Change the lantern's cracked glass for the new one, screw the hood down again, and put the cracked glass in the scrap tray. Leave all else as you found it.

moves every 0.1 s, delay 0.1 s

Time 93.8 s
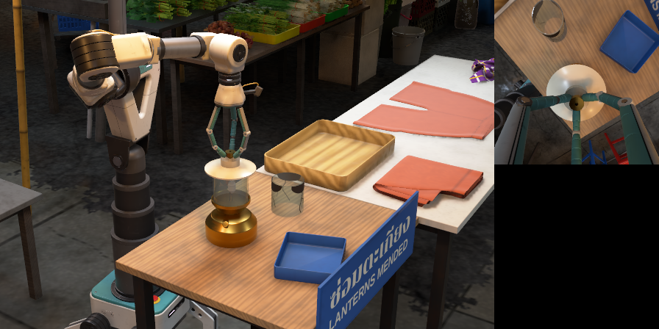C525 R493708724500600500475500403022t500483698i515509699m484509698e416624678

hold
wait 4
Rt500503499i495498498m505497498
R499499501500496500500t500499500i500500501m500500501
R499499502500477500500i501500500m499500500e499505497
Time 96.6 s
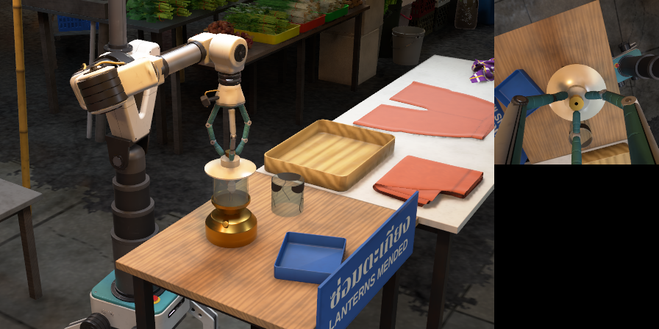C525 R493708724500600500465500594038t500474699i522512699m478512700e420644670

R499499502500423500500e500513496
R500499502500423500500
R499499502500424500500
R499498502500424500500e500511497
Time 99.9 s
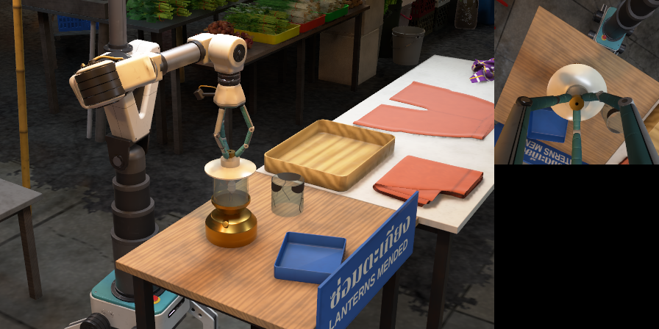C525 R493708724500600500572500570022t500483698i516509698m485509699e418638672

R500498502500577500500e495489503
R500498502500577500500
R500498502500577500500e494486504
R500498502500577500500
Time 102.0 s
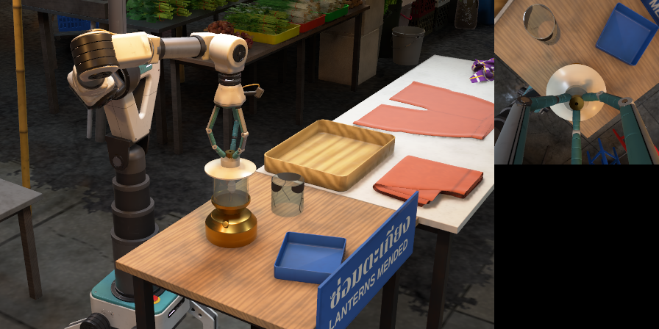C525 R493708724500600500479500402026t500481699i516510699m483509699e416624678

R499499502500433500500t500498500i502501500m499502500e500517491
R499499501501430500500t500497500i503501500m497502500
R499499502500429500500t500497500i503501500m496502500e499515492
R500499502500429500500t500497500i503501500m497502500
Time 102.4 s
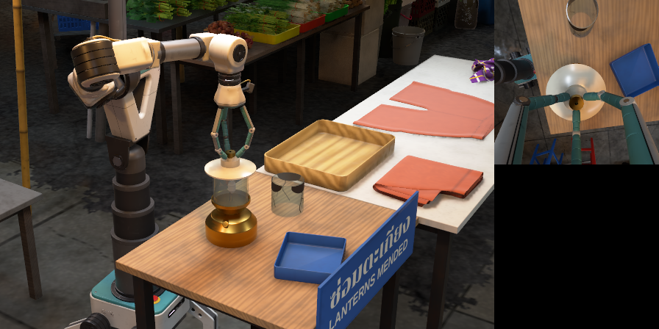C525 R493708724500600500548500412032t500478699i519511699m480511700e416629675

R500499502500429500500t500498501
R500499501500429500500i501501501e501514494
R500499501500428500500
R499499501500428500500
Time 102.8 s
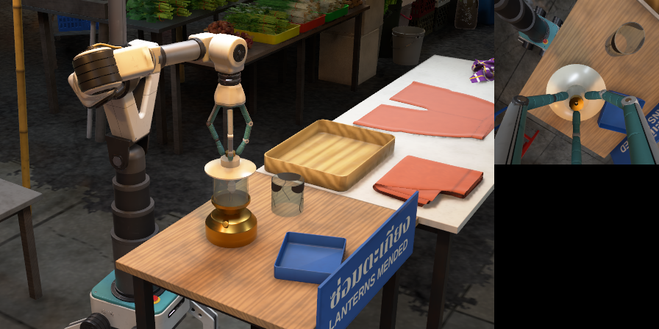C525 R493708724500600500596500470037t500475700i522512699m478512700e417633673

R499499502500428500500e500514494
R499499502500429500500t500499500
R500499502500429500500
R499499502500429500500e501512496
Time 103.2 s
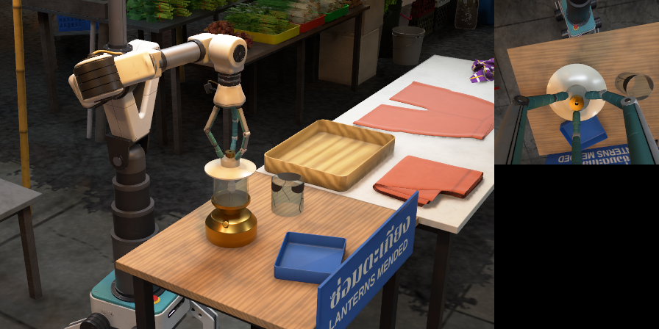C525 R493708724500600500589500546037t500475700i522513700m478512700e418638672

R500499501500429500500
R500498501500428500500
R499499501500428500500e501513496
R499499501500428500500
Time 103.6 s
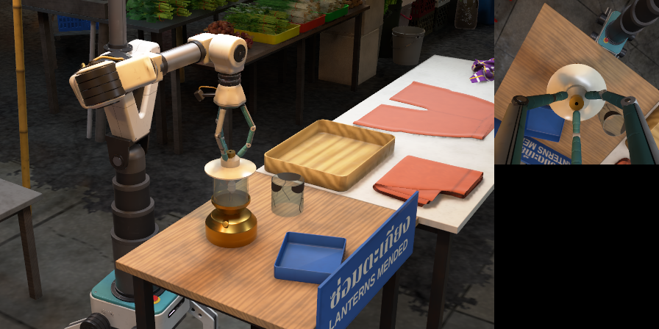C525 R493708724500600500531500595038t500474700i522513700m478512700e419641671

R499499502500429500500
R500499502500429499500e501512497
R500499502500429499500
R500499501500429500500
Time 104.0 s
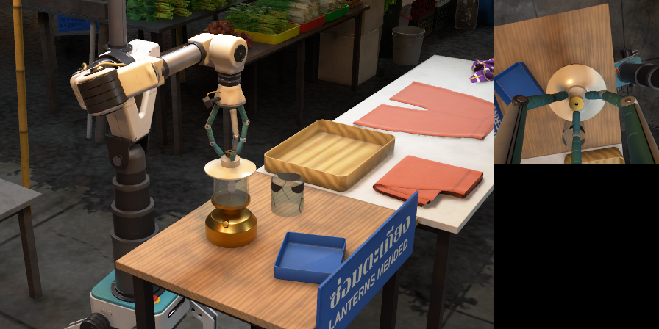C525 R493708724500600501455499589038t500474700i522513700m478512700e420645670

R499498502500428500500e499509497
R499499501499428500500
R499498502500428499500
R499499502500429499500
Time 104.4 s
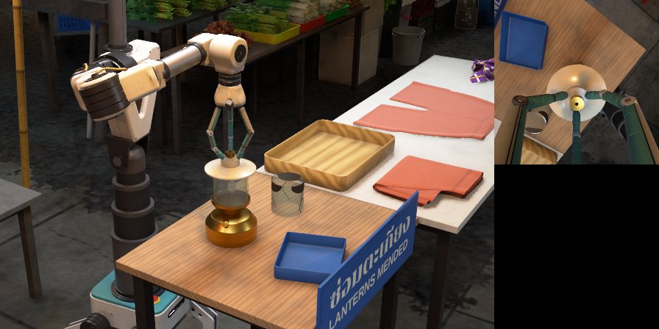C525 R493708724500600500405500532038t500474700i522513700m478512700e421648670

R499499501500432500500e500512497
R500499501500450500500
hold
hold
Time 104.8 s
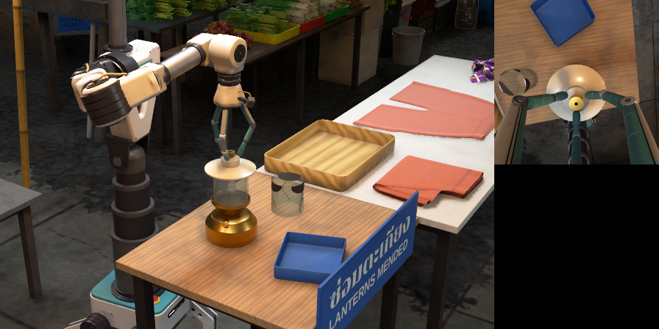C525 R493708724500600500406500466038t500474700i522513700m478512700e422650669

hold
hold
hold
Rt500503500i497498500m503499500
Rt500506500i495497500m505498500
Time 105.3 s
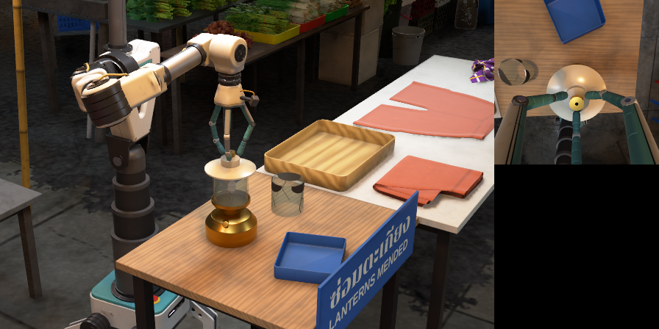C525 R493708724500600500408500461037t500474700i522513700m478512700e422650669

Ri495497500
Rt500501500i498499500m501499500
Rt500506498i492495497m507495497
R499499502499504500500t500512496i485491494m515491495
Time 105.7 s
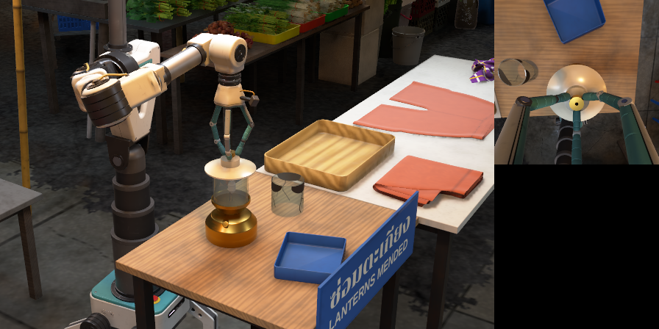C525 R493708724500600500408500461026t500480699i516509699m483510699e422650669

R499499502499524500500t500518494i478487491m522487491
R499499502499546500500i478488491m522487491e495493500
R500499501500564500500i477488491
R499498501500572500500
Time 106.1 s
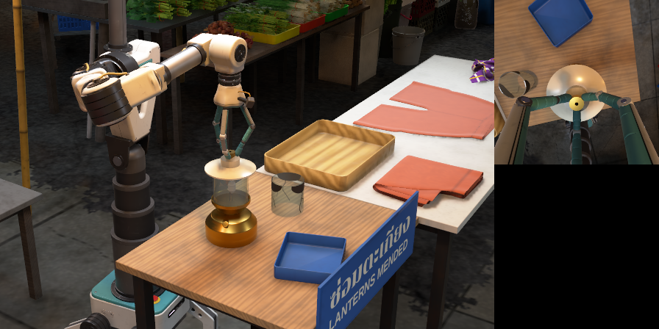C525 R493709724500600500400500498022t500483698i515508699m485509699e422649670

R500498501500576500500i477489491e493491500
R500498502500577500500
R500499502500577500500
R499498502500577500500e494488502
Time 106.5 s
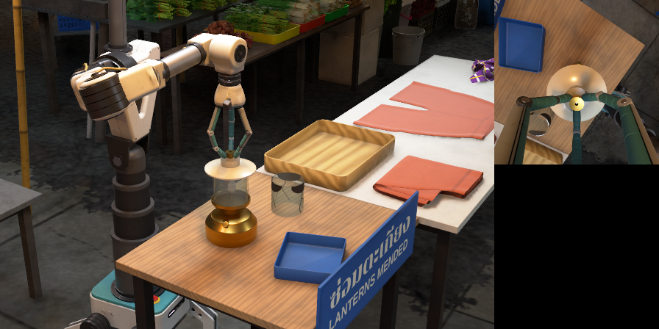C525 R493709724500600500430500572022t500483698i515508699m485509699e421646670

R499499502500577500500
R500498502499577500500
R500499502499577500500e494490501
R500499501500577500500
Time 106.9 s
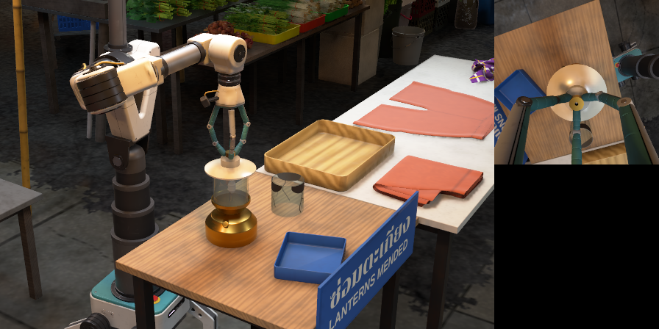C525 R493709724500600500506500600022t500483698i515508699m485509699e420642671

R500498501500577500500e494489502
R500498501500577500500
R500498502500577500500e494487503
R500499502500577500500
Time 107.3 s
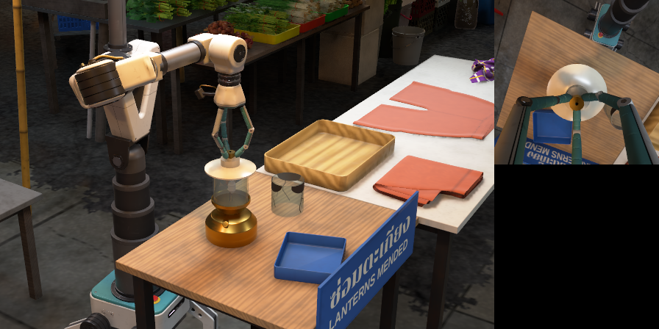C525 R493709724500600500578500562022t500483698i515508699m485509699e419638672

R500499501500577500500
R500499501500577500500e494489503
R500498501500577500500
R499498501500577500500
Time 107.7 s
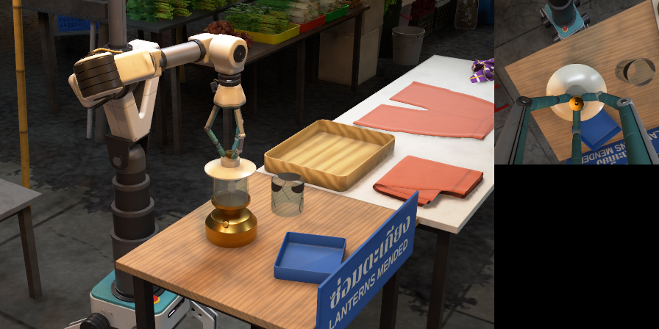C525 R493709724500600500599500484022t500483698i515508699m485509699e418634673

R500498502500577500500e494487504
R499499501500577500500
R499499501499577500500e494484506
R499498502499577500500
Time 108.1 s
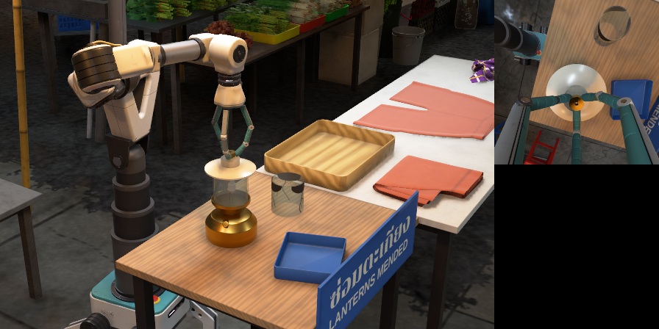C525 R493709724500600500554500416022t500483698i515508699m485509699e416629675

R499498502500577500500
R500499502500573500500e495486506
R499499501500554500500
hold
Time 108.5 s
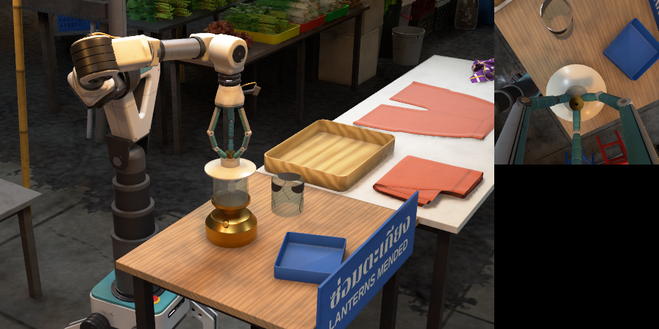C525 R493709724500600500479500402022t500483698i515509699m485509699e416624677

R499498501500513500500
hold
hold
hold
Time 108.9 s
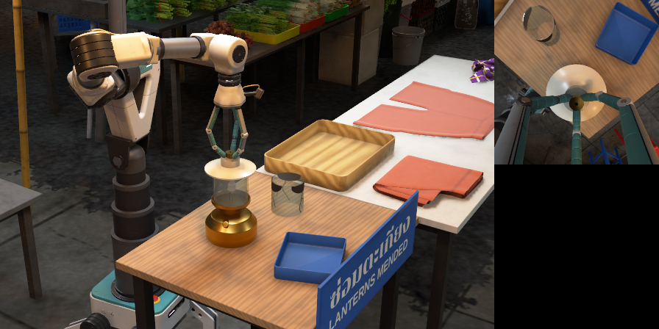C525 R493709724500600500468500405022t500483698i515508699m485509699e415624678

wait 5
Rt500508498i488495496m511494496
R499498502500496500500t500501500i500500501m500500501
R499498502500477500500t500499500i501500500m499500500
R499498502500454500500t500499500i501501500m499501500e500511494
R499499501500436500500t500498499i501500499m499501499
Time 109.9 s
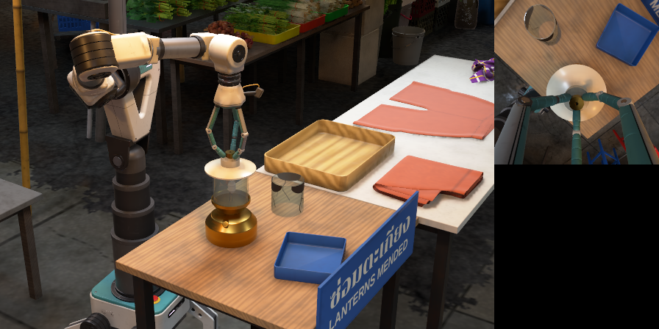C525 R493708724500600500479500402025t500481699i517510700m483509699e416625677

R500499501500427500500t500497500i502501500m498502500
R499499501500425500500t500496500i503501500m497502500e501518491
R499499501500424500500t500498500i504502500
R499499502500423500500t500498500m497501500e501515493
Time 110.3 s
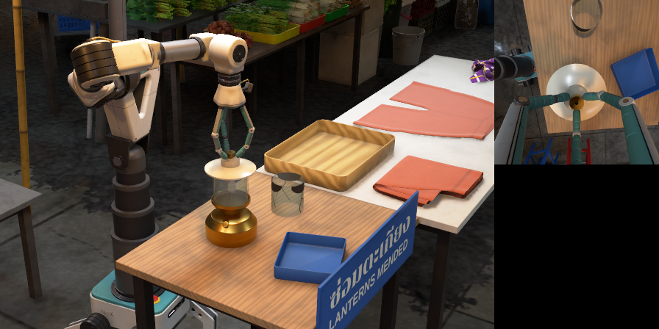C525 R493709724500600500553500415032t500477699i519511699m481511699e416630675

R500499502500423500500t500498501m498501500
R500499502500423500500
R500499501500423500500e501515494
R499499501500423500500
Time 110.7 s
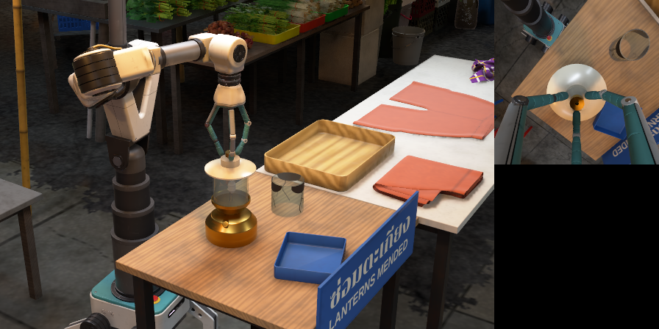C525 R493708724500600500599500483037t500475699i522512699m479512699e418635673

R499498501500423500500
R499499502500423500500e501514495
R500499502500423500500
R500499502500423500500
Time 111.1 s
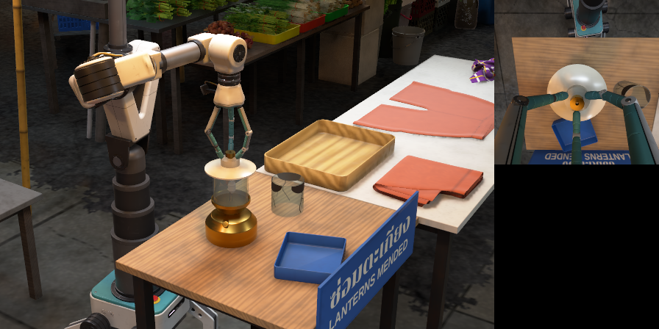C525 R493708724500600500579500562037t500475700i522512699m478512699e419639672

R500499502500423500500e501512496
R499499501500424500500
R499499501500424500500
R499499502500423500500e500512496
